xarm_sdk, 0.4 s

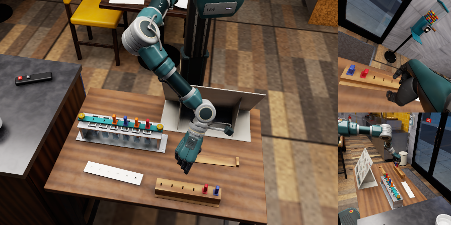R 626 -199 149, -1 -1 -100, 79 -61 0, 22, tips 15 21 124, 15 72 126, 6 43 74, -10 40 66, -22 39 60. Base. Camera 1171 -408 1099, -64 14 -75, 18 98 4
arm.set_servo_cartesian([626.4, -198.7, 149.0, -179.8, 0.7, 52.3])
arm.set_gripper_position(191)
arm.move_thumb(15.0, 21.3, 124.2)
arm.move_index(15.2, 72.4, 125.8)
arm.move_middle(6.2, 43.2, 74.1)
arm.move_ring(-10.3, 40.3, 65.7)
arm.move_little(-21.7, 38.7, 59.6)
base.move(0.0, 0.0, 0.0)

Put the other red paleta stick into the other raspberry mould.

arm.set_servo_cartesian([684.6, -147.4, 123.2, -179.7, -0.1, 70.4])
arm.set_gripper_position(188)
arm.move_thumb(15.3, 21.3, 124.2)
arm.move_index(15.2, 71.4, 125.8)
arm.move_middle(6.2, 43.6, 74.1)
arm.move_ring(-10.4, 40.4, 65.4)
arm.move_little(-21.2, 39.1, 59.3)
